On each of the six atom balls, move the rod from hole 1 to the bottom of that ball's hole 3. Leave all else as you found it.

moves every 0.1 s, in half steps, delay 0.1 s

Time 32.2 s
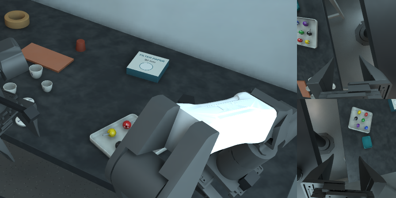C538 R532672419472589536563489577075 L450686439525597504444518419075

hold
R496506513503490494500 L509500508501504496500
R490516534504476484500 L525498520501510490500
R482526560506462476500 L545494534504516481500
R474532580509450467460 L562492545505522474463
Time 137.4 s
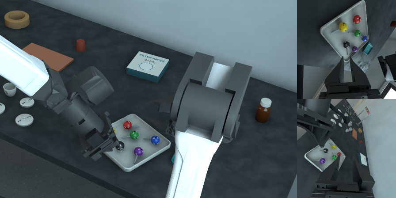C538 R513682472435541565526433569038 L498703463561579502576441526018

L517522511
L517522511
L514518508500500497500
L511514505
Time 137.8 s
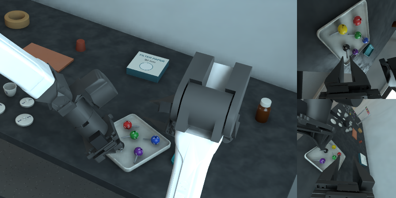C538 R513682472435541565526433569038 L500706465561579502576441526018

hold
L507502501
hold
L503500500500500500482
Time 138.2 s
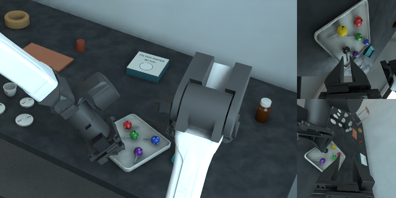C538 R513682472435541565526433569038 L501708465561579502576440526018

hold
hold
hold
hold
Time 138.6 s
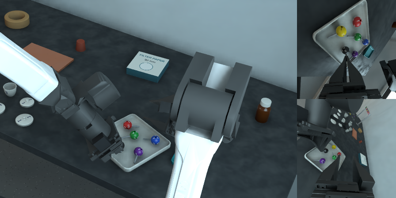C538 R513682472435541565526433569038 L502708465562579502576440526003

hold
L499482501
R497500497 L499462501496496499500
R496502499 L499458499479476496500
R494502503 L500466500457452493500
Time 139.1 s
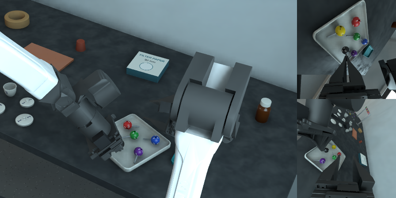C538 R513682472435541564526433569038 L502705465561579502576440527003

R496502504 L500476503439434492500
R497502503499500499500 L499478507429422491500
R497502503 L500480511425420490500
R497502503 L502482513420418491500
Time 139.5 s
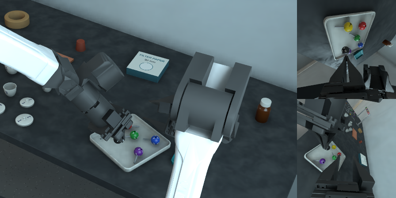C538 R512682472435541564526432569038 L502699466565576500554454570003

R496502502500500500500 L502482516419420493500
R496502502 L502482518419422493500
R496502504 L503484520418424491500
R496502504 L505484521416424490500
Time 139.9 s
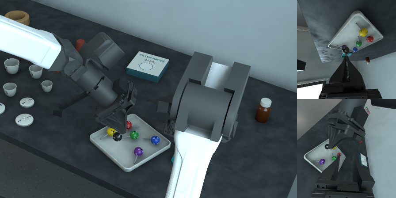C538 R512682472435541564526432569038 L502696469570571498505498600003

L506482522416426490500
R497502503 L509480522415428491500
R496504504 L508480521413430493500
R496504504 L506480522412430491500
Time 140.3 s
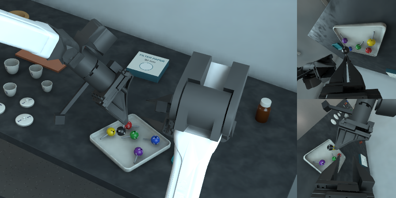C538 R511683473435541564525433569038 L503693473576565497460549577003

R496504504 L506482522411432490500
R496502504 L506482522408432490500
R496502502 L505482521406434492500
R496502502 L504482523408440493500
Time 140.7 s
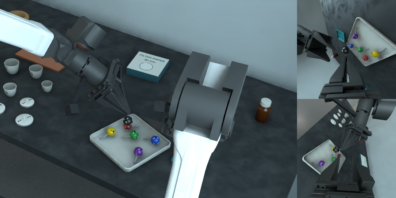C538 R510683473435541564525432569038 L504689478581559496442580515003

L502486518421450494500
L502490513442464495500
R500502503 L500496508467478497500
hold
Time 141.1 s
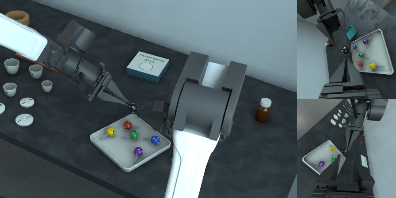C538 R509683473435541564526433569038 L505686481584554496450574455003

L501498499494498497500
hold
hold
hold
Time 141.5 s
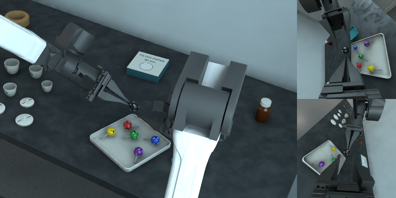C538 R509683473435541564525433569038 L505686482585553496453571448003

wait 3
R492502509
R483504515
R477504519
R477504519
R479504516500502497500
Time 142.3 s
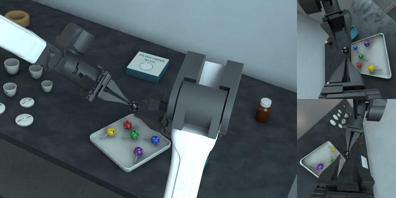C538 R507683475435541564526433569038 L505686482585553496453571448003

R486504512
R492504509
hold
hold
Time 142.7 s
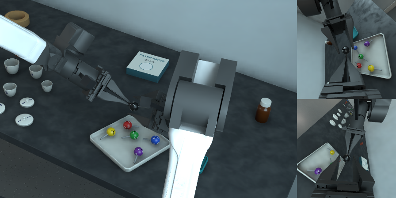C538 R503684477436542564525432569038 L505686482585553496453571448003

R501500501500500500462
hold
R500502503
hold
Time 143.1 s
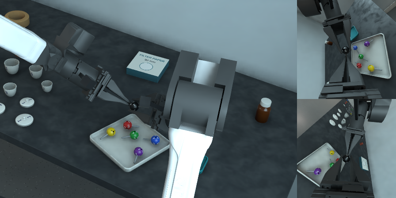C538 R503684477436542564525432569022 L505686482585553496453571448003

hold
hold
R497498494501498501500 L499506510502496504500
R494494489500496503500 L496514521504490507500
R495494487500494503500 L495520528506488508500
